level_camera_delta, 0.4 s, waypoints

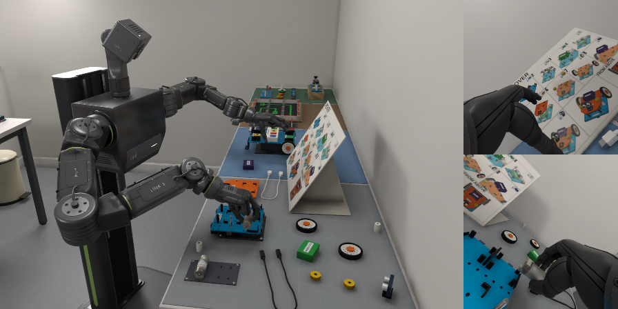R 37 560 904, 35 93 -6, 92 -36 -17, 20, tips 12 22 104, 20 54 105, 5 54 105, -8 35 47, -18 35 43. L 167 502 1416, 54 83 -17, -79 56 24, 81, tips 13 11 103, 20 -89 104, 5 -89 105, -9 -33 56, -18 -32 50. Base. Camera 645, -1 38 92, 100 1 0

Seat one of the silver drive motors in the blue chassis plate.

R517503538502500509485t501519494i499492498m499491497r500500500l500500500 L500500501t500500500m500500500r500500500l500500501 B500500500
